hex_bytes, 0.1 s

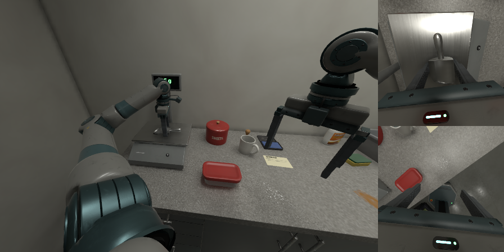R 301 260 269, 0 100 0, 61 0 -79, 128. L -136 404 635, -1 100 0, 0 0 -100, 72. Camera 530, 0 51 86, 100 0 0

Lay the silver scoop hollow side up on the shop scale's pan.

8008008008008008000007FC801804800800800307
